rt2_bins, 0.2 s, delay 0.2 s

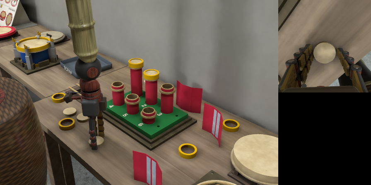R 378 -30 23, 0 0 -100, -60 -80 0, 60. Base. Camera 12 -890 732, 47 73 -50, 83 -55 -2

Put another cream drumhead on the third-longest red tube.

0 128 128 131 128 128 128 153 128 128 128
